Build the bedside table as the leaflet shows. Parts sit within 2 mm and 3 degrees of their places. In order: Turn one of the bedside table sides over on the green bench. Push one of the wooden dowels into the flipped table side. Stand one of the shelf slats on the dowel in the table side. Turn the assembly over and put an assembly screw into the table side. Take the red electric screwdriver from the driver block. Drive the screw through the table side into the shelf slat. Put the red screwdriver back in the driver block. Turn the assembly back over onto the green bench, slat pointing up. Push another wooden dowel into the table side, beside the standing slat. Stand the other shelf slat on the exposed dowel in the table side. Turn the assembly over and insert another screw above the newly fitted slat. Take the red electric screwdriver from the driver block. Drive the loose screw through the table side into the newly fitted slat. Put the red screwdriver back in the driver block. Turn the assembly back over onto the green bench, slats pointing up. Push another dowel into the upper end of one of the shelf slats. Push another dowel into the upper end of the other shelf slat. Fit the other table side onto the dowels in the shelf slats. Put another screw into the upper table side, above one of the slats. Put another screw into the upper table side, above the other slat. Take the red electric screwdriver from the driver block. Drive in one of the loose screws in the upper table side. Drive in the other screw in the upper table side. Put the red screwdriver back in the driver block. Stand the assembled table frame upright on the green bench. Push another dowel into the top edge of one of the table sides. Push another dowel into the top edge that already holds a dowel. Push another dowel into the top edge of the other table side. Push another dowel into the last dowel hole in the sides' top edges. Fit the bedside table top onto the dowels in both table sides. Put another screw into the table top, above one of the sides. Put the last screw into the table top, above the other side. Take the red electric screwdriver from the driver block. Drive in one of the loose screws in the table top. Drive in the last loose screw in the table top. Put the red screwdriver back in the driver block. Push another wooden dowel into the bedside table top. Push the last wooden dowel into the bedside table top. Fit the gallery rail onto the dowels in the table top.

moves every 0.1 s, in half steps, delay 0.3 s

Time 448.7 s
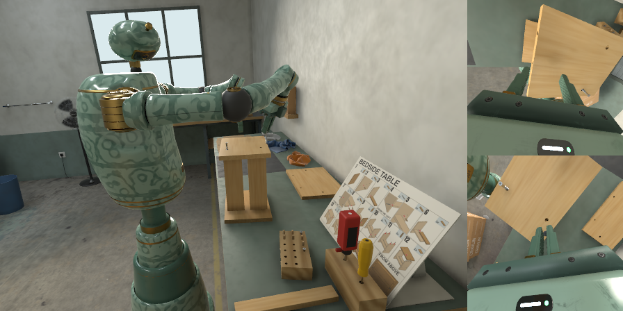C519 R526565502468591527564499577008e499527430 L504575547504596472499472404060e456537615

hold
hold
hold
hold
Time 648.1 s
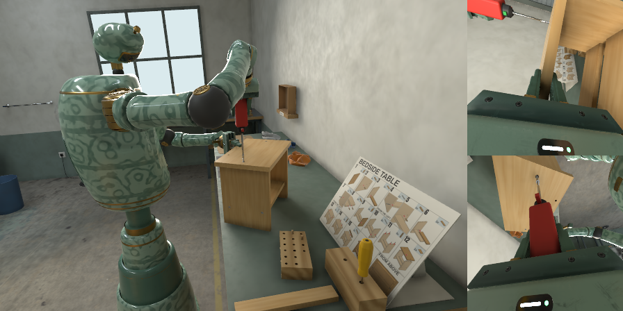C519 R504543484495587550401500490042e485522393 L504589528551500414501600501018e405587592

hold
hold
hold
hold
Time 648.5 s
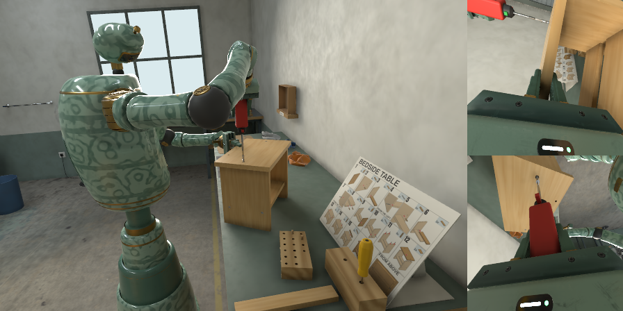C519 R504543484495587550401500490042e485523393 L504589528551500414501600501018e405587592

hold
hold
R500502500
R500502500
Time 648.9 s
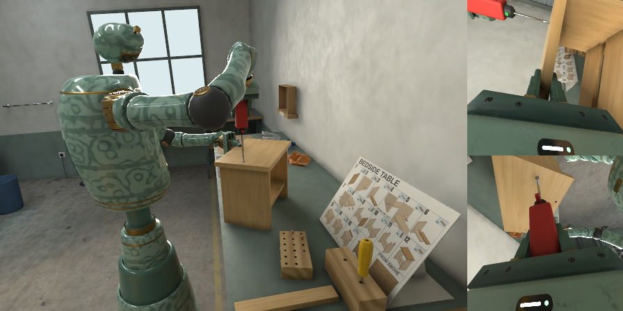C519 R504544484494587549401500489042e485523393 L504589528551500414501600501018e405587592

R500502500
R499502502
R499504502
hold
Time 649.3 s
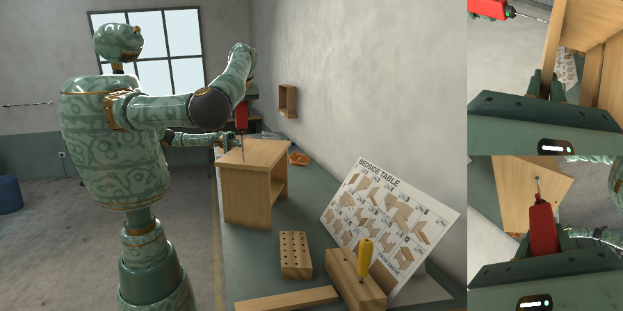C519 R504545484494587550401499489042e485523393 L504589528551500414501600501018e405587592

R500504500
R500504500
R500506500
hold
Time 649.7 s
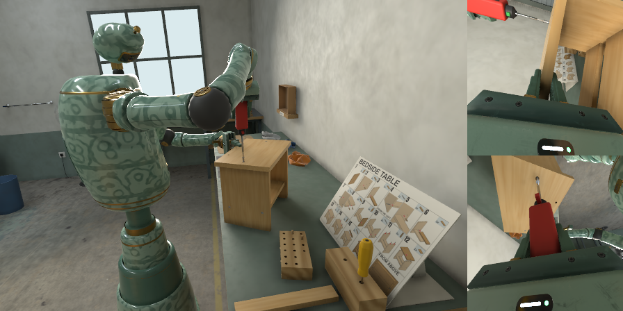C519 R504545484494587549401500489042e485523393 L504589528551500414501600501018e405587592

R500508500
hold
R500508500
R499510502
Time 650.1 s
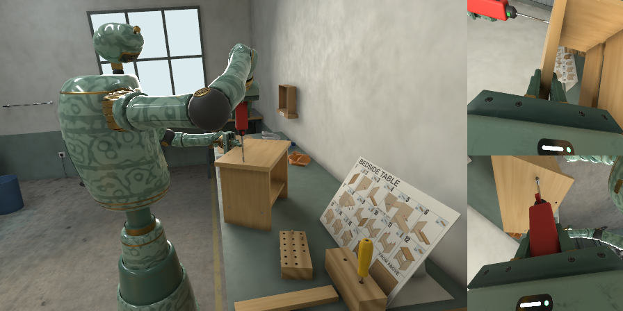C519 R504545484494587550401500489042e485524393 L504589528551500414501600501018e405587592

hold
R500510500
R500512500
hold
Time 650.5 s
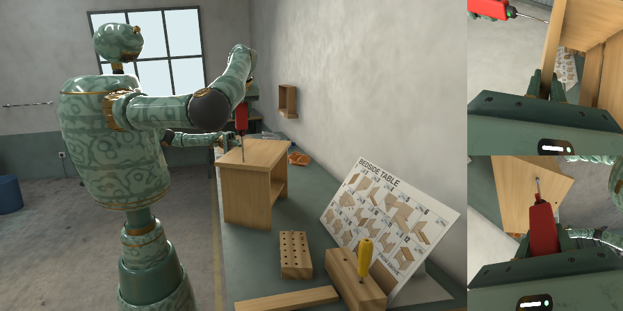C519 R504545484494587550401500489042e485524392 L504589528551500414501600501018e405587592

R499514502
hold
R500514500
R502514501
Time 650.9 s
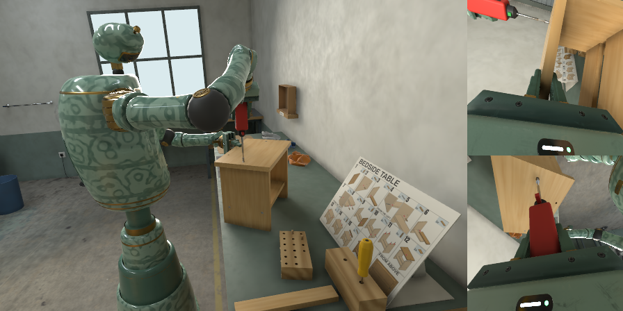C519 R504546483494587550401500489042e485524392 L504589528551500414501600501018e405587592

hold
R499514502
hold
hold
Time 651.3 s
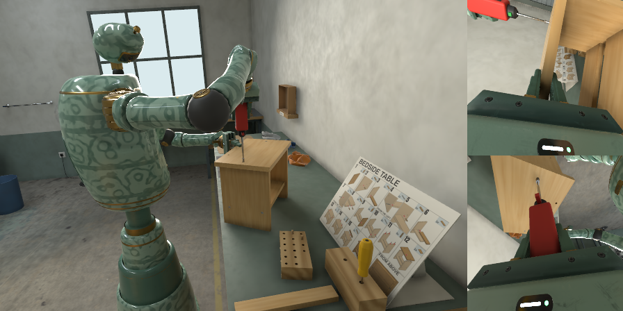C519 R504546483494586550401500489042e485524392 L504589528551500414501600501018e405587592

hold
hold
R502512501
hold
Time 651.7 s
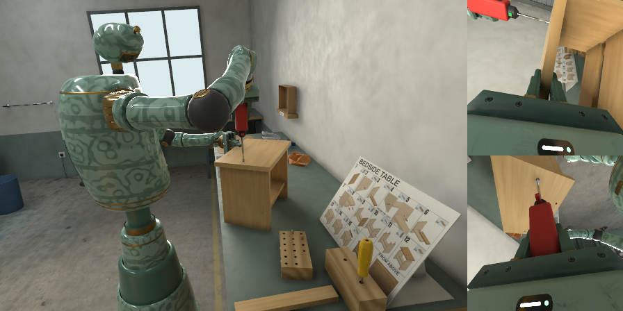C519 R504546484494587550401500488042e485524392 L504589528551500414501600501018e405587592

R500512500
R500512500
R500514500
hold
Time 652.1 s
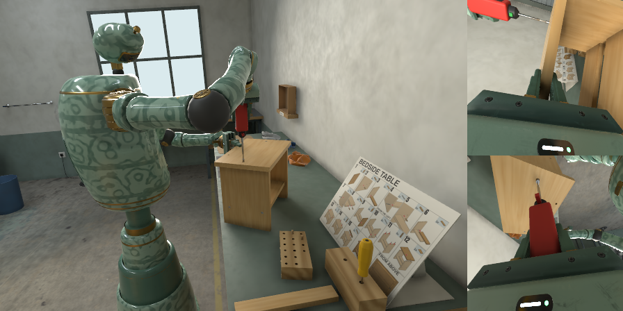C519 R504547483494586550401500488042e485525392 L504589528551500414501600501018e405587592

R501514503
R501514503
R500514500
R500516500
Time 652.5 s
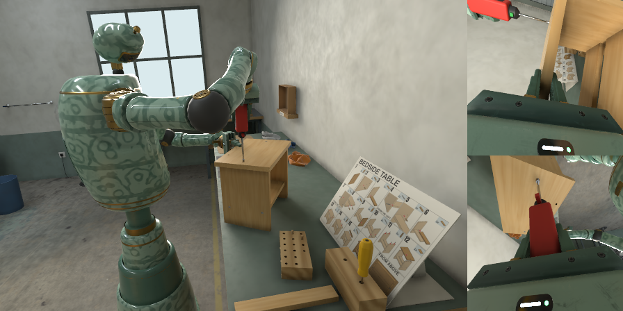C519 R504547483494587550401500488042e485525392 L504589528551500414501600501018e405587592

hold
R501516503
R501516503
hold
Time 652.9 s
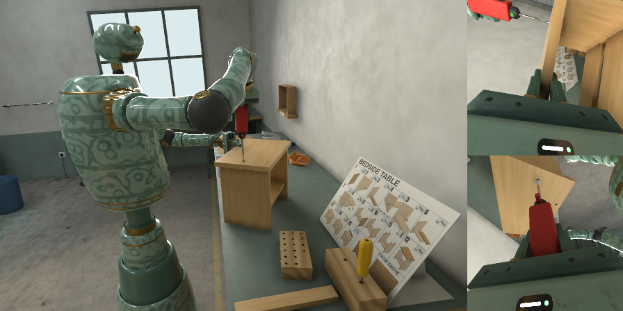C519 R504548483494586550401500488042e485525392 L504589528551500414501600501018e405587592

R500516500
R500518500
hold
hold
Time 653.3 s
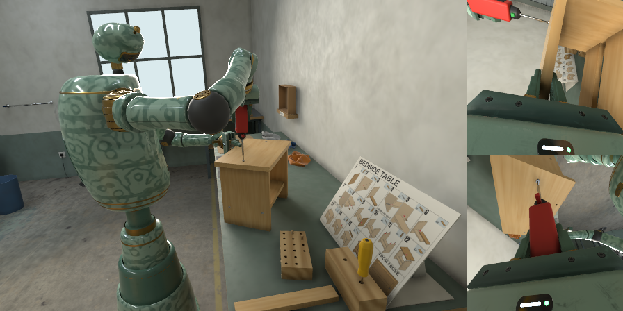C519 R504548484494587550401500488042e485525392 L504589528551500414501600501018e405587592

R501516503
hold
hold
hold
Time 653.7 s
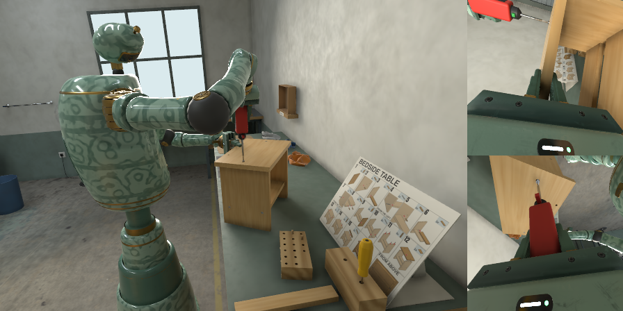C519 R504548483494587550401500487042e485525392 L504589528551500414501600501018e405587592

hold
hold
R500512500
R500512500
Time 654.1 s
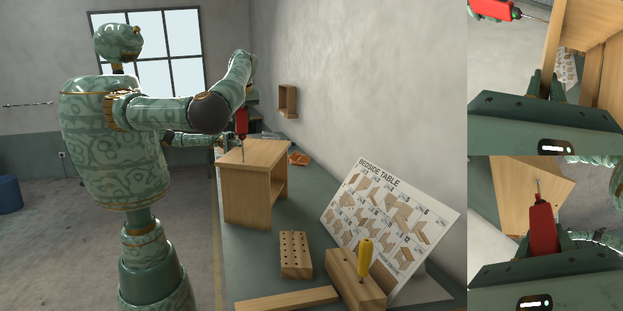C519 R504549484494587550401500487042e485526392 L504589528551500414501600501018e405587592

R502512501
R502514501
hold
R500514500
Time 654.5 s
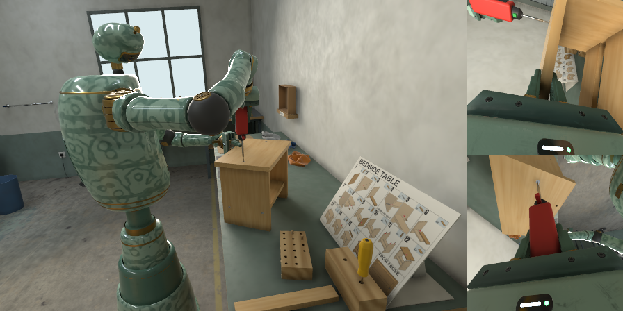C519 R504549484494587550401500487042e485526392 L504589528551500414501600501018e405587592

R502514501
R502516501
hold
hold
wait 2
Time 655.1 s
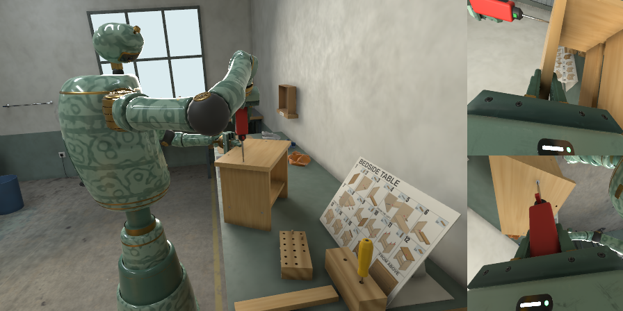C519 R503550483494586550401500486042e485526392 L504589528551500414501600501018e405587592

hold
R503506499
R503498499
R501496498499502502500
R499496497500496500500
R499494497
R499490497
R498486499
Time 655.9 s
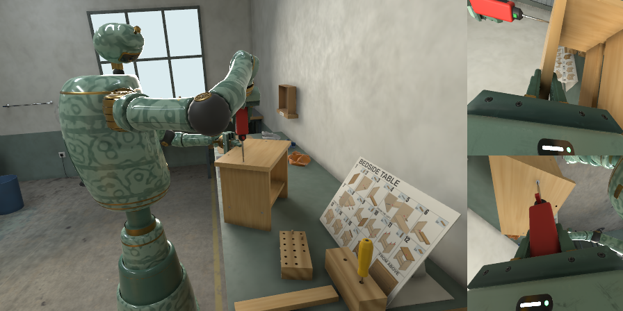C519 R504550483492586550401499485042e485526392 L504589528551500414501600501018e405588592

R498484499
R500488500
R500494500
hold
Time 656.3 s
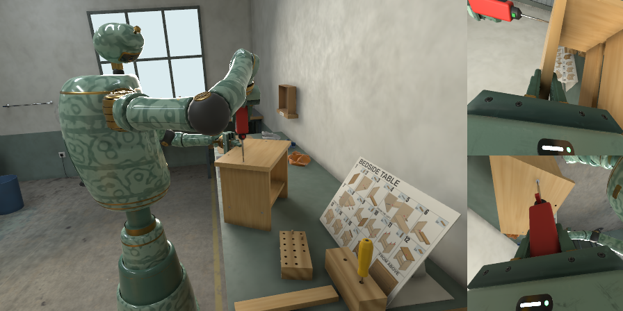C519 R504548483492586550401500485042e485525392 L504589528551500414501600501018e405587592

hold
R503476490498504499500 L498500499500500500532
R516460476497512501500
R540476445495528503500
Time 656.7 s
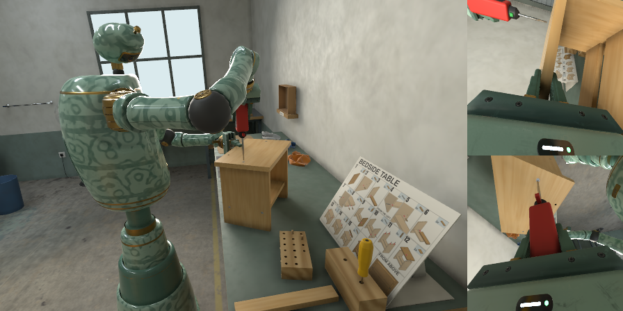C519 R504547483492586550401500485042e485525392 L504589528551500414501600501018e405587592

R562504415491542501500
R574526406491548501500
R578540411492550504500 L499498502
R579554420495550503500 L490500520
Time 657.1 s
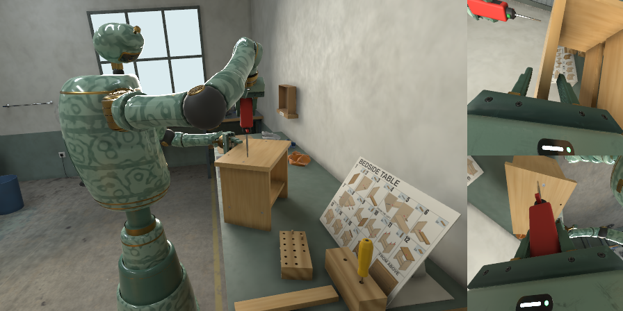C519 R512543472500588547400498504042e481522387 L503589528551500414501600501050e405588592

R578560426497550501500 L477500539
R578562426497550501500 L466500556
R576562425497550501500 L456500562
R576564425498550499500 L433498548
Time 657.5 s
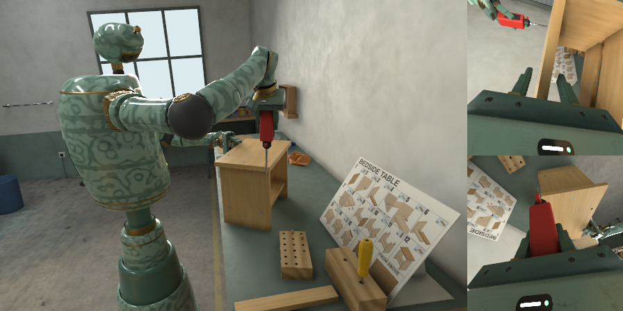C519 R527552456513590542407496536042e476525382 L502589531551500414501600501050e404587593

R576566425498550499500 L413498525
R573564422499550497500 L413498509
R573566422497550495500e503510503 L429500501
R573566422498548493500 L458500500
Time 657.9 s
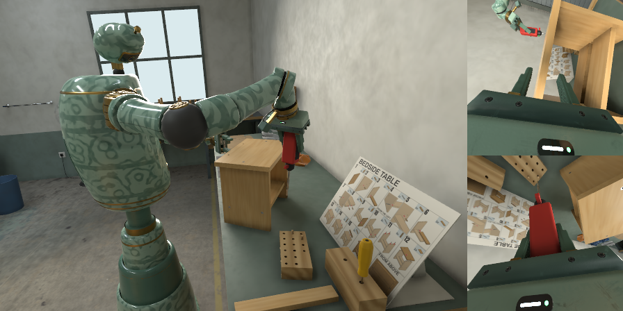C519 R546568438527591532430496571042e473530379 L488589542551501414501600502050e388585601

R571564422498548493500
R569566419499548491500
R566564422499546489500
R554554433499540489500
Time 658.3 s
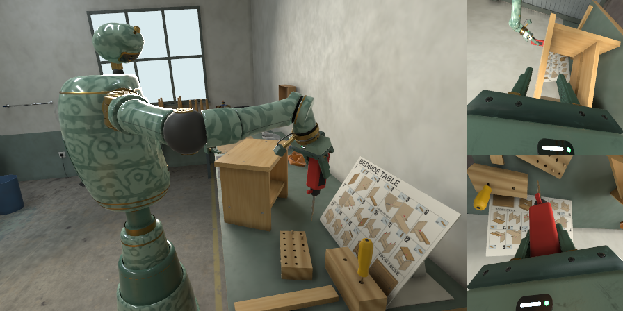C519 R562583420539590519460498592042e475533380 L478589542551501414501600501050e379584604

R540540447499532491500
R522520471497518495500
R507504492499506497500
hold
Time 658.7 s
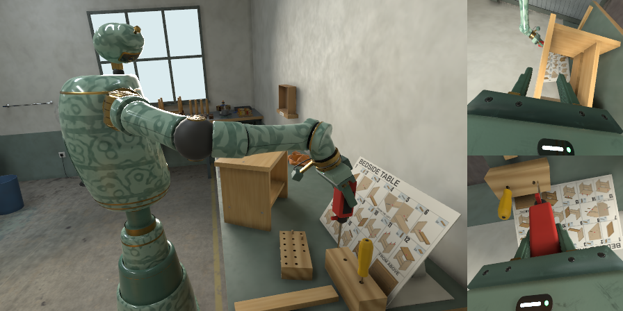C519 R574595406549587506489500599042e478537384 L478589542551501414501600501050e379584603

hold
hold
hold
hold
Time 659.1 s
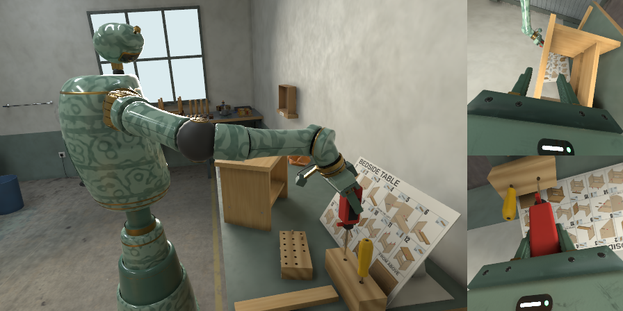C519 R575596405550587504491500600042e478538385 L478590542550500414501600501050e379584603

R499496502 L499500502
hold
R499498502
hold
hold
R498496499
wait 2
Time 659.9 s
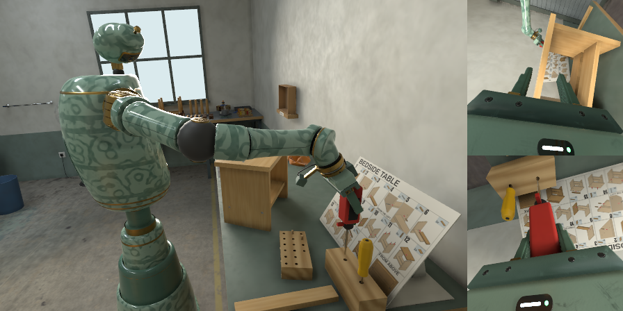C519 R576596405550587504491500600042e479538385 L478590543551500414501600501050e379584603

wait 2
R498508499
R501518498503500499500
R501520498
R500518500
R497520501
R497522501
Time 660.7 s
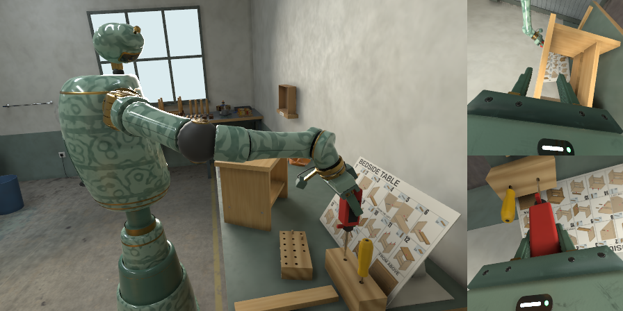C519 R576599404550586505491499600042e479539386 L478590543551500414501600501050e379584603

R497524501
R497528501
R498526499
R498518499
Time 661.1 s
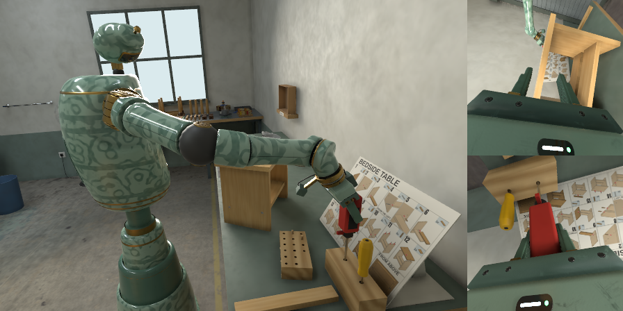C519 R576604405550586505491499600042e479542387 L478590543551500414501600501050e379584603

R498510499
hold
hold
hold
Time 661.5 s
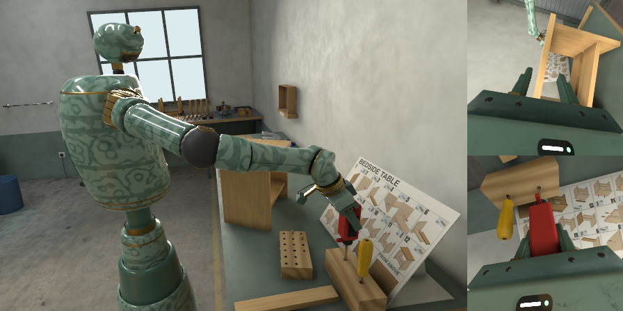C519 R576610405550586505491499600042e480544388 L478590543551500414501600501050e379584603

hold
hold
hold
R498494499
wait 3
R497518501
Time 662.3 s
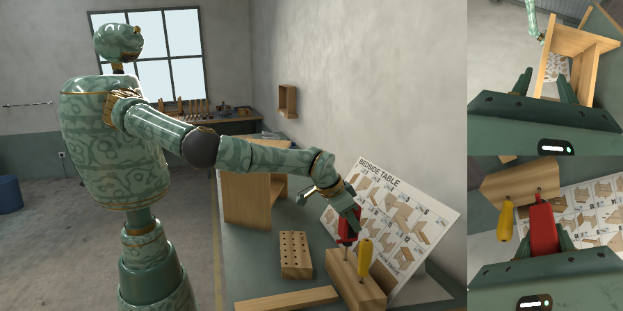C519 R576610404550586505491499600042e480544388 L478590543551500414501600501050e379584603

R497536501e507510511
R498534499
R498520499
R497508501
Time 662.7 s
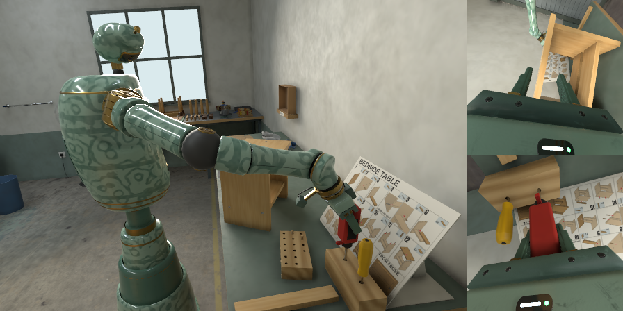C519 R576613405550586505491499600042e480544388 L478590543551500414501600501050e379584603

hold
R498498499
hold
hold
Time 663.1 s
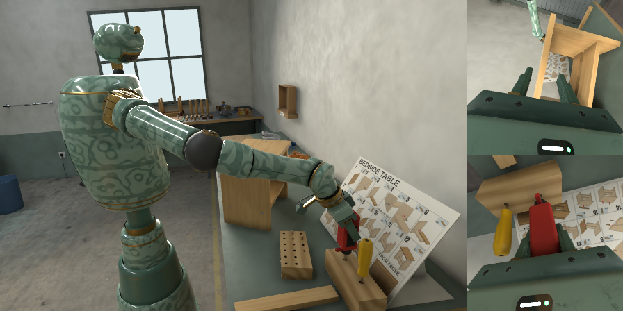C519 R576617405550586505491499600042e481546390 L478590543551500414501600501050e379585603

hold
hold
R498500499
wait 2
R498500499500500500528
hold
R500500500
hold
R492486500
R478464497
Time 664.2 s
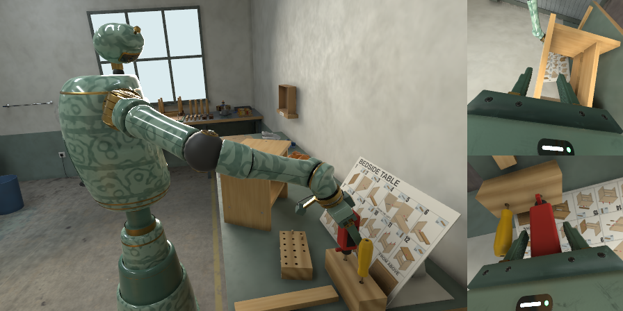C519 R576617404551586505491499600070e480546390 L478590543551500414501600501050e379585603

R464438495
R454418494
R445420502505508504500
R440444513515518513500
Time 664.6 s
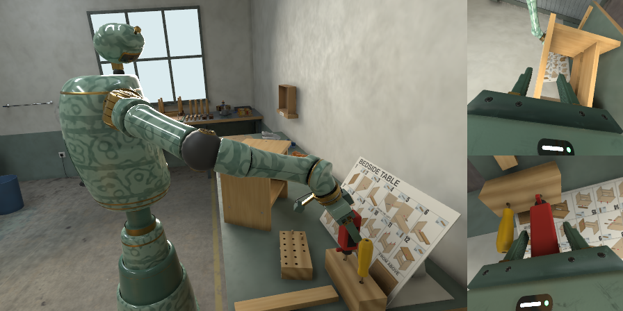C519 R573612404550586505491499600070e477542384 L478590543550500414501600501050e379585603

R444478526523530520460
R456512539530540524460
R467536546532546525460
R474544549531548527483
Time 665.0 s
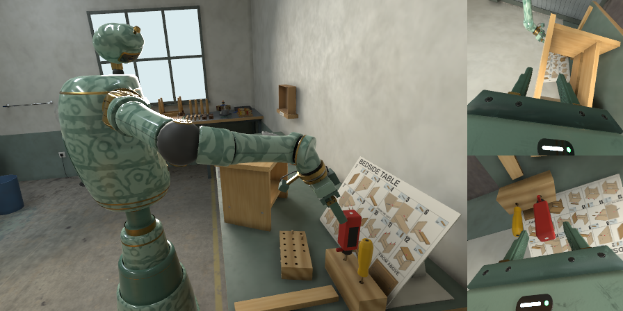C519 R561598405546588507501492600070e469535376 L478590543550500414501600501050e379585603

R478544550531550527500
R478546550530550526500
R478546550527550527500e522512524
R479544552525552527500
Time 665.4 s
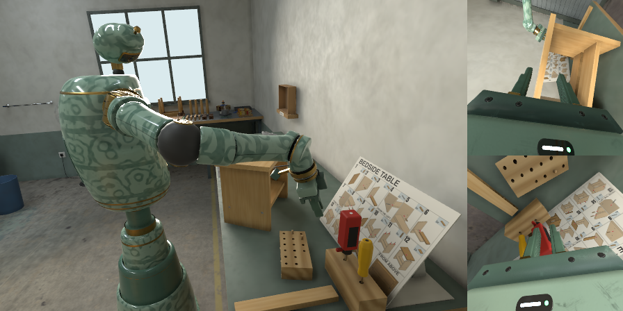C519 R554606415533593515538473589019e472538379 L478590543551500414501600501050e379585603

R481542553523552526500
R479544552523550528500
R482540551523550528500
R482540551521552527500
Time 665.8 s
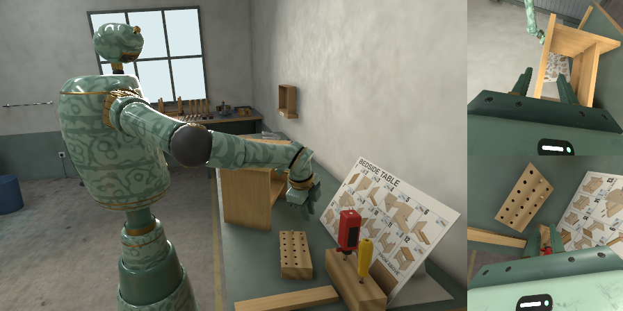C519 R550616427521595524573469560019e477542384 L478590543551500414501600501050e379584603

R481540553520552529500
R479540552520552529500
R483534547517548526500
R486528538512540523500
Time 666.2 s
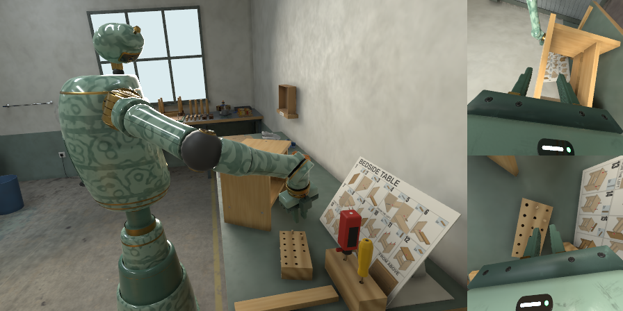C519 R546625438512594533595480522019e480547390 L478590543551500414501600501050e379585603

R492518525508526515500
R496506511505510506500
hold
hold
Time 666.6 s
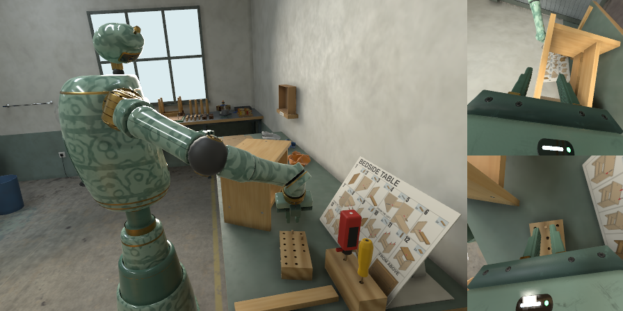C519 R543633448506591541599499489019e482551395 L478590543551500414501600501050e379585603

hold
hold
hold
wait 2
R504524499
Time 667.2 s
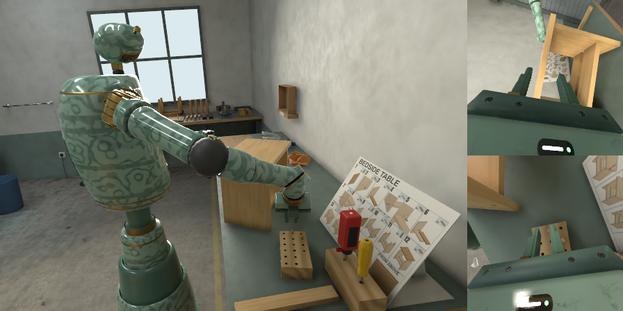C519 R543633448506591542599500486019e482551394 L478590543551500414501600501050e379585603

R508546500
R506548502
R502534501
R500516500
hold
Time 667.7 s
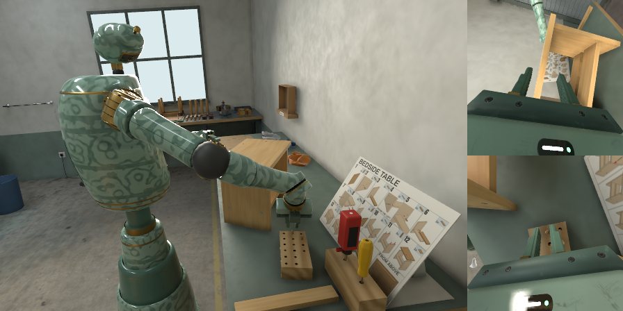C519 R544640448506591542599500487019e483556399 L478590543551500414501600501050e379585603

R500500500
R500500500500500500481
hold
hold
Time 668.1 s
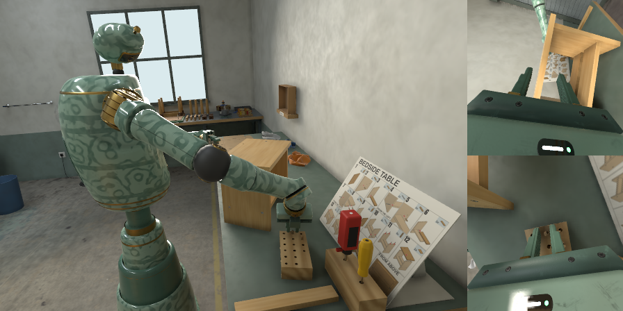C519 R544643448506591542599500486019e483557400 L478590543551500414501600501050e379584603

hold
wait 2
R500484500
R500464500
R501436504500498500500
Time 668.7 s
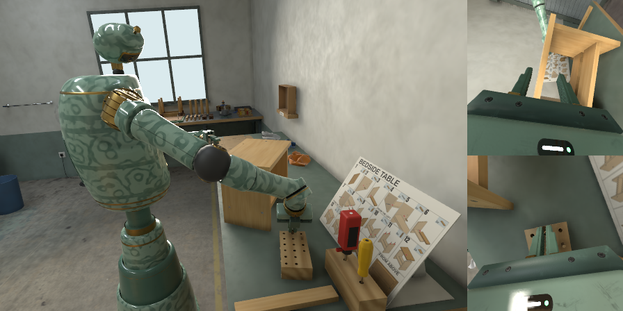C519 R544643448506591542599500487006e483557400 L478590543551500414501600501050e379585603

R500414513501494498500e504450474
R504402535503486499500
R508400555504478499500
R510400568503472497500 L500500500
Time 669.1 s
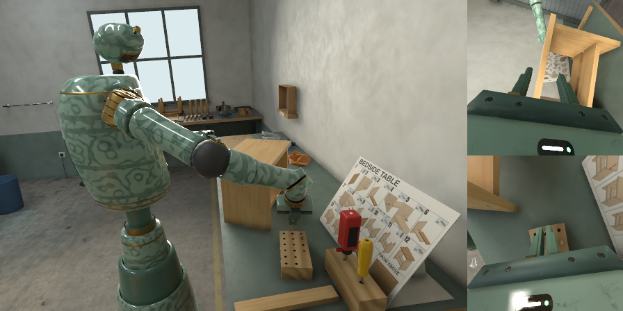C519 R544630450506591542599499488006e483550395 L478590543550500414501600501050e379585603

R509402572504472495500
R505404571504472495500
R501406571502474494500
R498406573500474494500
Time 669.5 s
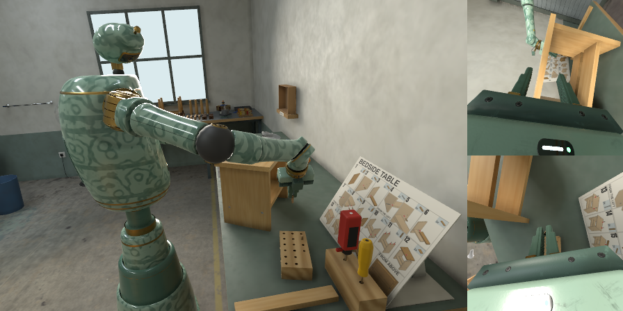C519 R546608463500589545600496507006e488543399 L478590543551500414501600501050e379585603

R495408576500474494500
R488414580502474494500
R478422583500472494500
R464436589499472497500
